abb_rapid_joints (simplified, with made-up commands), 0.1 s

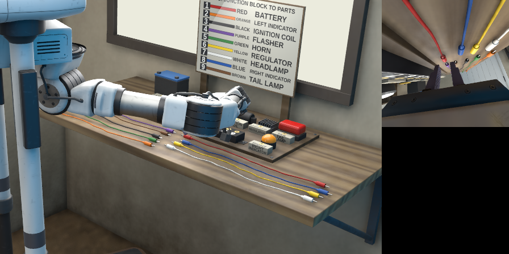R joints 48 87 -100 94 136 -64 99, 715 148 34, -27 72 -64, -94 -35 0, 24. Torso joints 626. Base. Camera -218 -1372 727, 49 80 -36, 86 -51 5
MoveAbsJ [48.2,87.2,-100.2,94.2,136.4,-63.7,99.5], v10, fine, tool0;
g_MoveTo 24.3;
Set_torso [626.3];
Set_base [0.0,0.0,0.0];

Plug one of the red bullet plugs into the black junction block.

MoveAbsJ [48.1,85.9,-101.0,93.6,135.4,-63.3,98.7], v100, fine, tool0;
g_MoveTo 20.2;
